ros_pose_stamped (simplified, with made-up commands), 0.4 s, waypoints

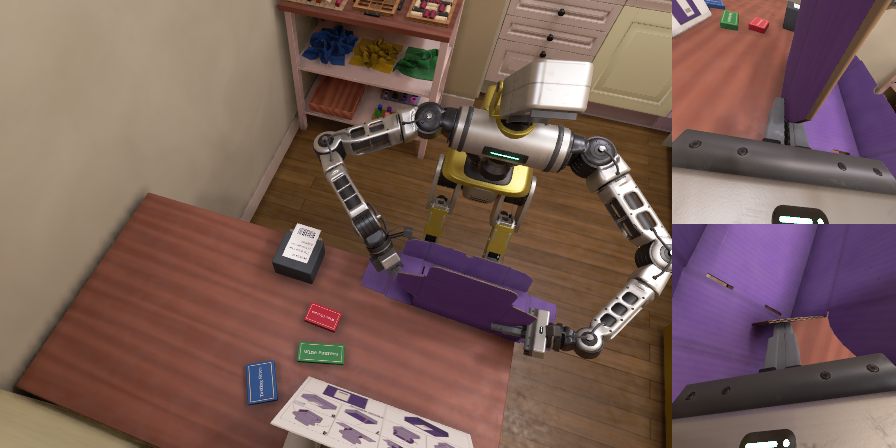R 466 -166 914, 29 64 -71, 65 41 64, 0. L 513 89 930, -2 -95 -31, -100 1 2, 3. Base. Camera 985 -155 2059, -48 -19 -86, -33 94 -3
right_pose: {position: {x: 0.4660, y: -0.1659, z: 0.9145}, orientation: {x: -0.385, y: -0.840, z: -0.381, w: 0.000}}
right_gripper: {position: 0.0000}
left_pose: {position: {x: 0.5133, y: 0.0892, z: 0.9300}, orientation: {x: 0.572, y: -0.572, z: 0.407, w: 0.423}}
left_gripper: {position: 0.0028}
base: {forward: 0.0000, left: 0.0000, turn_left: 0.000}

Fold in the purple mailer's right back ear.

right_pose: {position: {x: 0.4568, y: -0.1335, z: 0.9168}, orientation: {x: -0.317, y: -0.901, z: -0.274, w: -0.110}}
left_pose: {position: {x: 0.5139, y: 0.0907, z: 0.9289}, orientation: {x: 0.578, y: -0.569, z: 0.408, w: 0.420}}
left_gripper: {position: 0.0000}
base: {forward: 0.0001, left: 0.0000, turn_left: 0.001}
